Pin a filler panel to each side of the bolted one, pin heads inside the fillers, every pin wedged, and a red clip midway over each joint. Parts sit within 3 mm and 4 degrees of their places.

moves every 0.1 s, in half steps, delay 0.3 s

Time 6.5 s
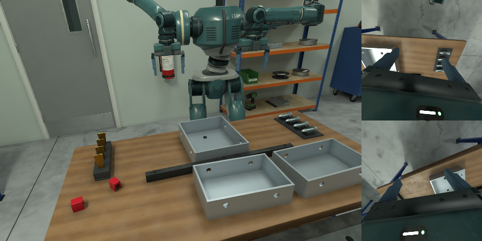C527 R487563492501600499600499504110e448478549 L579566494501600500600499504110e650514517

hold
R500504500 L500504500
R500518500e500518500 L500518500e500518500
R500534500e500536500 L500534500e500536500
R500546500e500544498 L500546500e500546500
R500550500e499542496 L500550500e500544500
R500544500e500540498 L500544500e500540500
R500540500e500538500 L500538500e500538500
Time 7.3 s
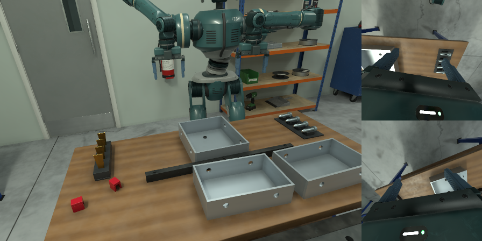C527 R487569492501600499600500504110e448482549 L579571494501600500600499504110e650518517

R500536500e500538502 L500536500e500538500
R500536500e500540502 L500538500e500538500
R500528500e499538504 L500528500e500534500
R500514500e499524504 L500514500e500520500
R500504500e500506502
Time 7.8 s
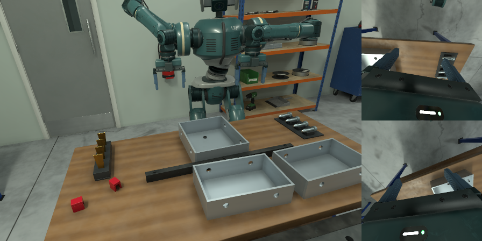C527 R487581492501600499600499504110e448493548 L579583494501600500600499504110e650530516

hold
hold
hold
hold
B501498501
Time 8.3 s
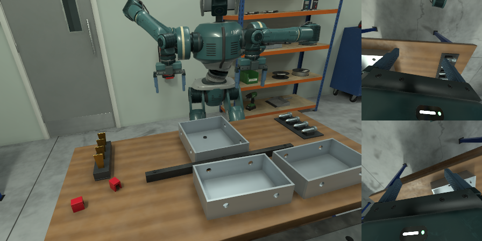C527 R487583492501600499600499504110e448498549 L579586494501600500600499504110e650534517

B504495502
B508491503
B511486505
B514482507
B518478508
B521475509
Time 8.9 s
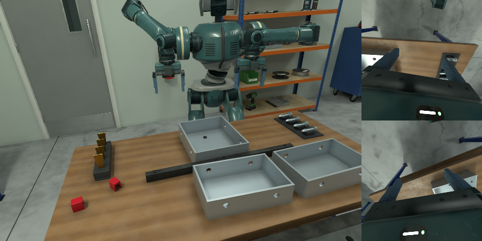C527 R485583489501600499600500505110e445498545 L578586492500600500600500505110e647534514

B523472510
B524470511
B526467512
B528466513
B530464514
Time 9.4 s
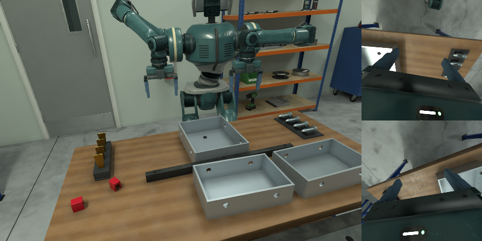C527 R477583477501600499600500508110e436498532 L569586482500600500600500508110e639534507

B530464514
B530463514
B529464513
B529464513
B528465513
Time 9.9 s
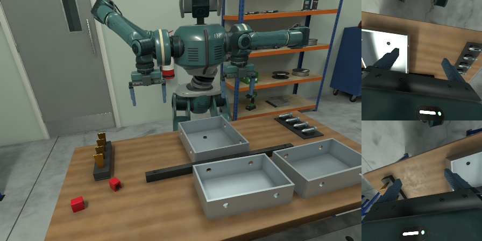C527 R465583456501600499599499513110e421498509 L557586466500600500599500513110e625534495

B527467513
B525470511
B523472510
B520475510
B518478509
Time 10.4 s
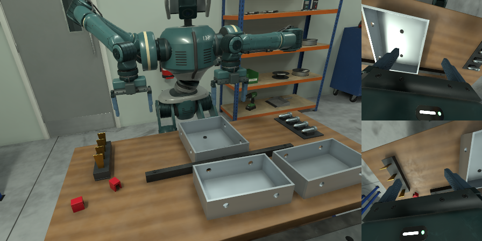C527 R453584433501600499598499519110e405498481 L544586447501600500598499519110e609534479

B515482507
B511486505
B508490503
B505494502
hold
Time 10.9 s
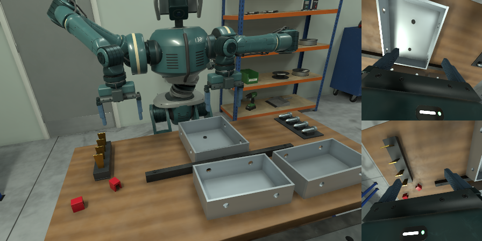C527 R447584419501600499598499522110e399498469 L537586437501600500598499522110e603534472

hold
hold
hold
hold
E504500
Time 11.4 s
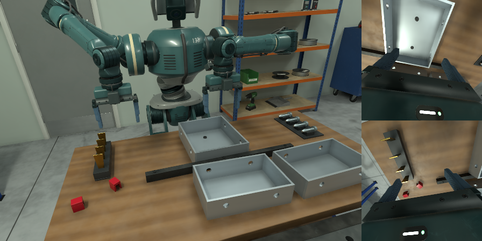C527 R445584416501600499598499522110e397498465 L536586435500600500597499522110e601534469

E520498
E540495
E551494
E543495
hold
hold
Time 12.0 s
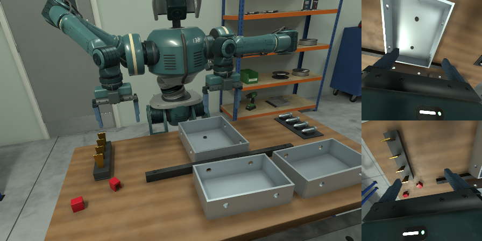C527 R445584416501600499598499522110e397498465 L536586435500600500597499522110e601534470

hold
hold
hold
hold
R500500500500500500460 L511500496500492500460
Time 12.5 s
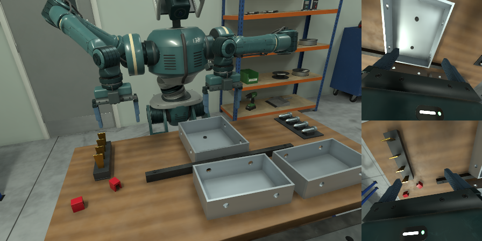C527 R445584416501600499598499522110e397498465 L536586435500600500597499522110e601534470

R500500500500500500460 L525500489500482500460
R500500500500500500460 L545498481500468500460
R500500500500500500460 L563498473500456500460
R500500500500500500460 L575498467500448500460
R500500500500500500460 L579498466500444500463
L583498467500442500500
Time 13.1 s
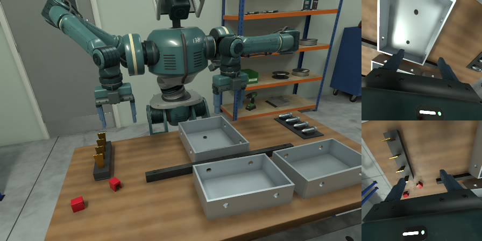C527 R445584416501600499598499522084e397498465 L543586432500600500592499540082e604534472

L583498467500442500500
L582498465500442500500
L582498465498442500500
L581498467498442500500
L581498467500442500500
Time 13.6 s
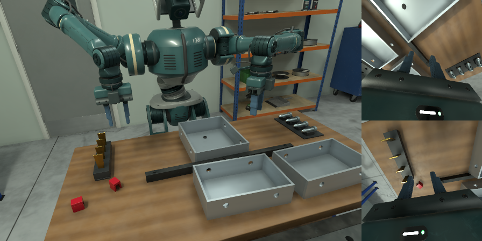C527 R445584416501600499598499522040e397498465 L565585423500600501558500582040e612535479

L581500467500442500500
L579506466500444500500
L572522469500448500500e498502498
L563540473500456500500
L541546480498472498500
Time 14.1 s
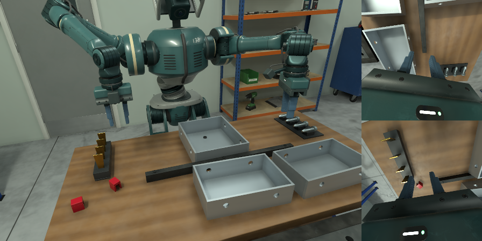C527 R445584416501600499598499522040e397498465 L588585414500600500505500600040e615536483

L521544490498486498500
L507532497
L502520500
L500512500500500500500
L500508500
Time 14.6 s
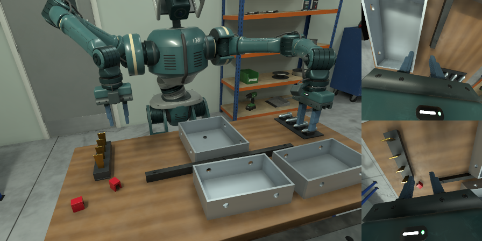C527 R445584416501600499598499522040e397498465 L600596409500600500476500597040e615539482

hold
hold
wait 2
R498498498500502500500
R493496496498506498500
R487494493497512495500
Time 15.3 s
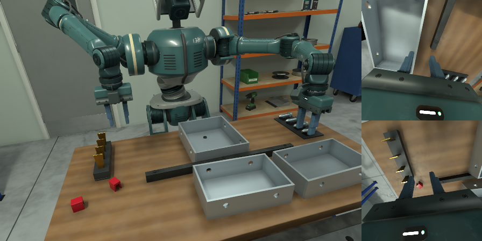C527 R445584416501600499598499522040e397498465 L600598409500600500476500597040e615541482

R481492492497516493500
R476490489496520491500
R472490488496522489500
R468490487497526485500
R466490486496530483500
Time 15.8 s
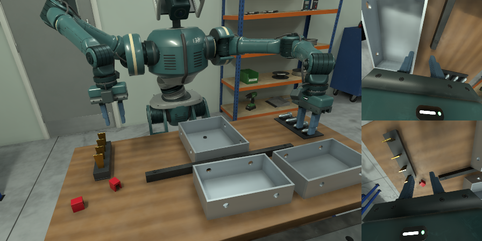C527 R441582414506600497599494510040e392500469 L600598409500600500476500597040e615540482

R464492486496532481500e456542533
R466496488498534479500e454550533
R468502489501536476500e458554532
R472506488502536474500e461562530
R480510489503536470500e463574529
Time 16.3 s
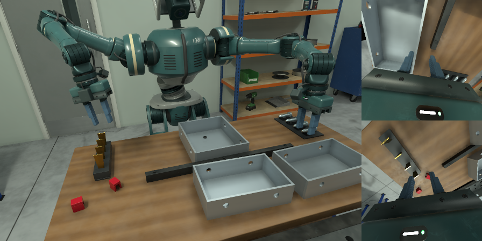C527 R433579411520598491597479485040e383507476 L600598409500600500476500597040e615541482

R488514487505534466500e469580522
R501520488508532465500e474590517
R513524487510530463500e482596508
R530526484513526462500e493598496
R547526482515522460500e503600486
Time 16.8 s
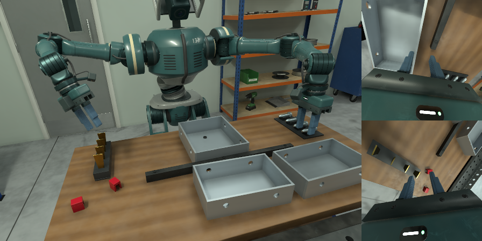C527 R427582408543589484576455454040e372526484 L600598409500600500476500597040e615541482

R564526479519518459500e513600476
R581520477521512460500e527598461
R595518476522508464500e539594451
R608516477525506469500e552586442
R615514478530502474500e562572432
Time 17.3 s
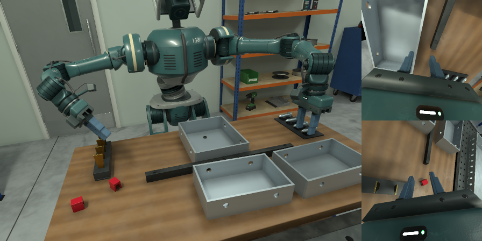C527 R442589402573567486541441431040e373559479 L600598409500600500476500597040e615540482

R623512480533498481500e572556424
R631512484535494489500e584540418
R636512489535492498500e593522414
R633512492535492508500e597504415
R627508499531492517500e600488420
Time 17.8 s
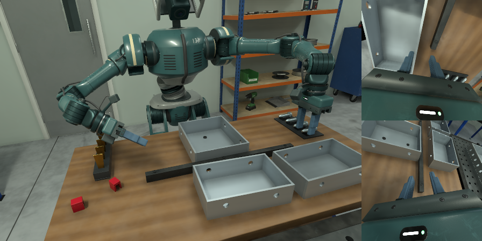C527 R475593397585552504530457415040e392577459 L600598409500600500476500597040e615540482

R620506506527492526500e603472424
R609502508521492533500e603460435
R599500507514494538500e601448442
R585496506507498541500e596440454
R571492503501504541500e590436465
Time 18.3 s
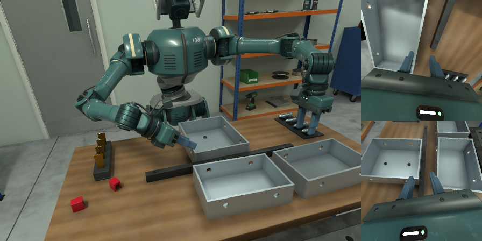C527 R507595397575561526542487410040e415575442 L600598409500600500476500597040e615540482

R557490500496506544500e588432474
R546490498492508543500e584432482
R538488494489510543500e575434494
R526488493487512540500e567440501
R518486492486514536500e563446504
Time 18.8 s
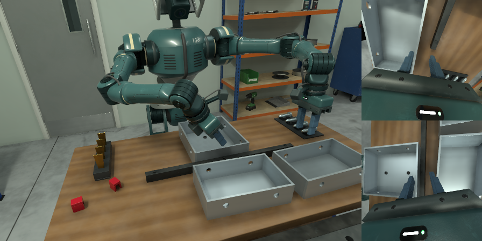C527 R529593398543586527540509409040e446555429 L600598409500600500476500597040e615540482

R512486490484514533500e557456509
R508488490483514529500e551460509
R504488491485512523500e541464509
R502488492487510520500
R502488492488508516500
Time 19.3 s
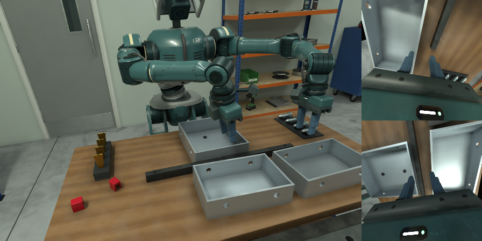C527 R534590396513599510525507403040e463541431 L600598409500600500476500597040e615540482

R501490494492506510500
R499494496494504507500
hold
hold
hold
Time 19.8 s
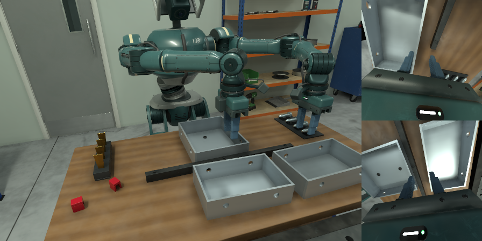C527 R534587394501600501517501401040e469536433 L600598409500600500476500597040e615541482

R499514496 L498514491
R498532489 L497530485500500500478
R498556483500502500500 L498546481
R495574478498502500478 L498554481
R496572483500502502500 L499548487
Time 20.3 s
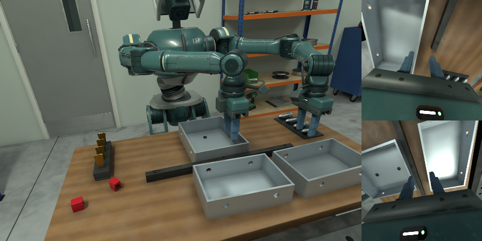C527 R534590393500600500517500401040e470538433 L600601407500600500476500597040e614542480

R498558489 L499540496
R501544494498500500500 L500536500
R500536498 L500534500
R500534500 L500530500
R500532500 L500524500
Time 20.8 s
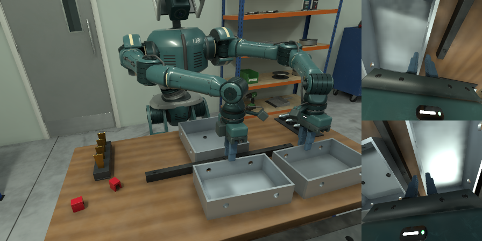C527 R533607389499600500516500401018e473547434 L600614405500600500476500597018e611548477

R500526500 L500514500
R500520500 L500508500498500500482
R500514500 L500504498
R500508500500500500482 L500504500
R498504500 L500502500
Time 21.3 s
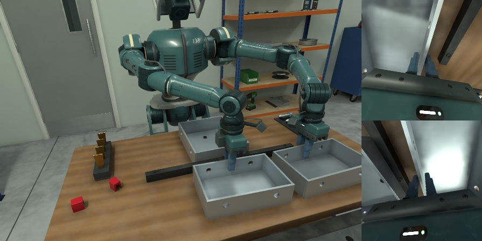C527 R533615389500600499516500401018e474551435 L600619404500600500476500597018e611550477

R500504500
hold
R500502500
hold
hold
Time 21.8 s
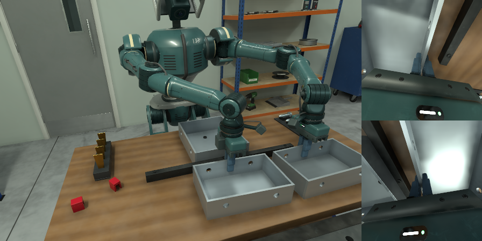C527 R533616389500600500516500401006e474552435 L600620405500600501476499597006e610551477

hold
R500492500 L500490500
R500480500 L500478500
R500454500 L500450498
R500426498 L498420498
R494402499492496498500 L499398504492506500500
R481394504492488498500 L499390516494514501500
R462420512494478499500 L498420528494524499500
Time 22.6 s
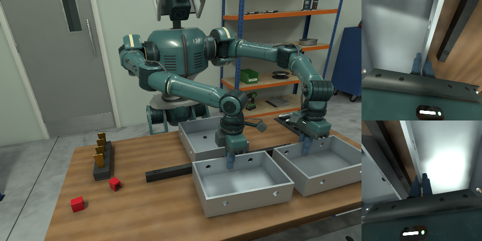C527 R533609389499600503516503401006e474548435 L600612405500600503476497597006e611547477

R444456522497470497500 L498460536494534499500e532478540
R435480527497466497500 L499488543496536499500e532490540
R435488525496464499500 L497490540494536499500e530496539
R437490527496464499500 L497490542494536499500e528500539
R437492527497464497500 L497490542494536501500e528498541
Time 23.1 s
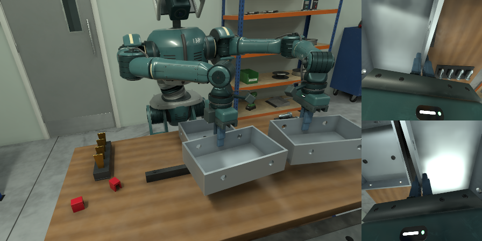C527 R523594393499600502535502406006e460539430 L600597412499600502498498600006e616540483

R437490525497466497500 L497490542494536501500e526496541
R437490527497466497500 L497492542496536501500e524500540
R439490527495466497500 L495492542496536501500e522500540
R441490526495464495500 L493492541496536501500e522500542
R443492526497464495500 L489492543496534501500e518502537
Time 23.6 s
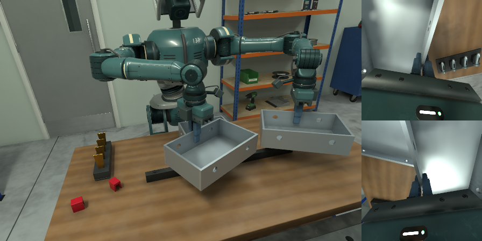C527 R505594400498600502565503424006e439538429 L599597423501600502534498594006e622540492

R445492527497466495500 L487492540495534503500e518500539
R446492529497466495500 L485492540495536503500e515500534
R446490529499466496500 L483492541497536503500e513502532
R450490530499466496500 L481492541497536503500e513500534
R452494530497466495500 L481494541497536503500e512500531
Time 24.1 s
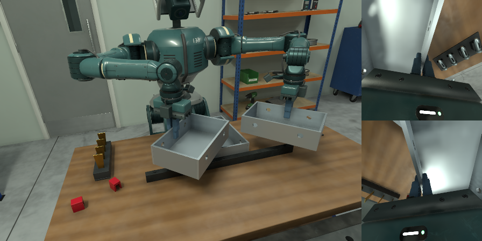C527 R487594408498600501589502454006e417538434 L596597436501600502568498574006e628540503

R452492530499466496500 L481492539497536503500e510502529
R451490528499466496500 L481490539497536503500e510502529
R452492530499466496500 L481496541497534505500e509500533
R452494530499466496500e449500538 L481504539497534505500
R452498530501466496500 L485532531499528504500
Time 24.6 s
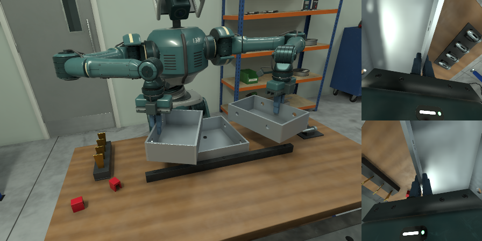C527 R474594415498600501599502484006e406538439 L591597446502600501588498548006e630540508

R455508529501468494500 L487562524499520504500
R466540523501474494500 L493568515501510504500
R478564516501484496500 L497552505
R490564510503494495500 L498532500
R499546506 L498520502
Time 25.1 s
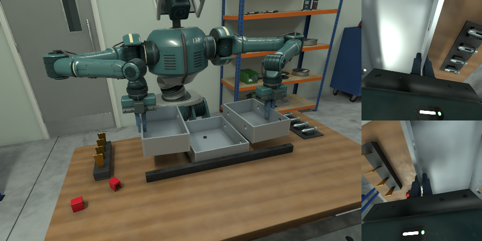C527 R460598423498600499598502520006e391541450 L587609454503600501597497522006e631544513

R502526502 L498508502
R502516502 L498500502
R502506502 L498494500496500507500
R502500502
R502496502502500492500 L498492502498500508500
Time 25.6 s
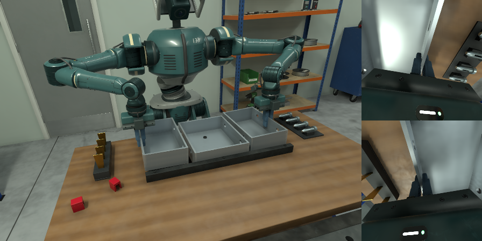C527 R459612424498600500598502522006e390546450 L587616454503600501597497523006e631546512

R502494502
hold
hold
hold
hold
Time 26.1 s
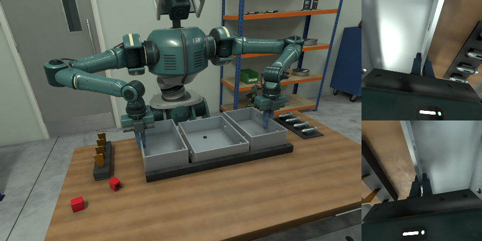C527 R459613424499600500598501522006e390546451 L587616454501600501597499523006e631546513

hold
R502492500499498494500 L498492502498500508500
R504492501 L498494500
R508496500 L497498495
R517500496501502494500 L492500488499502506500
R522504493500502492500 L491502486
R522504493 L491502486499502506500
R515502495 L492500490
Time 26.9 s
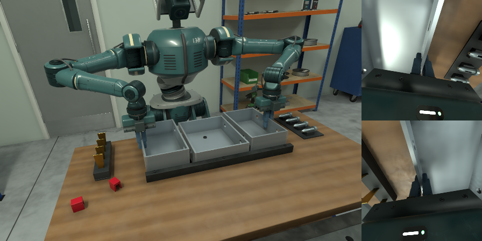C527 R460614424500600500597500523006e390546450 L587617453500600500597500522006e631547512

R511500498 L493498494
R506498499 L494498499
R502504500500500500524 L496504499500500500524
hold
R502502502 L500504500
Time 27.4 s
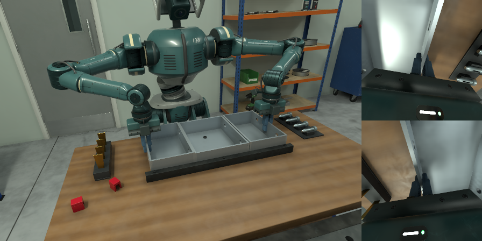C527 R464617422501600499598499522006e394548447 L585619451499600501598501521006e630548508

R500504502500500498500e498496502
L502502502
hold
hold
hold
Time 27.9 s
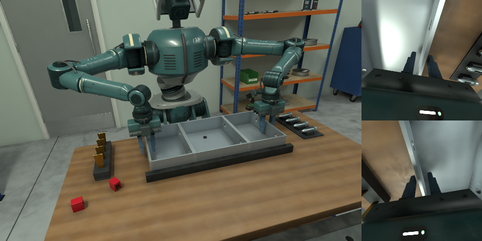C527 R464617422501600499598500522030e394548447 L585620450499600501598500521030e629548508

R500486500 L500486500
R500468500 L500466500
R498442500 L500434502
R498420500500502500500 L502414502500492500500
R490410498500510500500 L512428501500466500500
R478410497500520500500 L523456497502438500508
